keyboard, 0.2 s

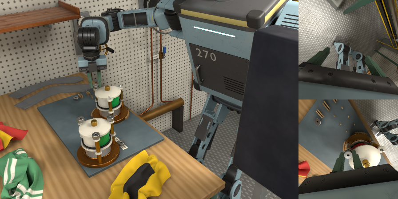R -241 539 1050, 0 100 0, 98 0 18, 24. L 369 779 803, -26 95 15, -88 -30 37, 110. Base. Camera 1487, -1 51 86, 100 3 0

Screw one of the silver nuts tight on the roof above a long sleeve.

R> q12 z15
